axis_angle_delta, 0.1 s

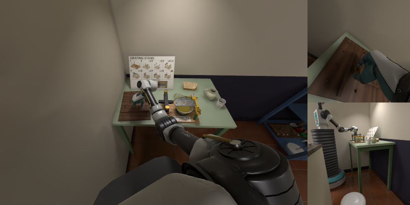R 582 -151 910, -2 0 -100, 46 89 -1, 11, tips 15 28 124, 15 63 126, 7 45 62, -10 43 56, -22 41 51. Base. Head -26 49. Camera 63 -37 1548, 59 -29 -75, -43 -90 0

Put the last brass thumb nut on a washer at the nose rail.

position: 0.2 -2.5 3.8; rotation: -0.33 0.90 -0.29 4.4; gripper: 0.0; thumb: 0.1 1.2 -0.3; index: 0.2 -1.2 -0.3; middle: 0.0 0.0 0.0; ring: 0.0 0.0 0.0; little: 0.0 0.0 0.0
base: 0.0 0.0 0.0
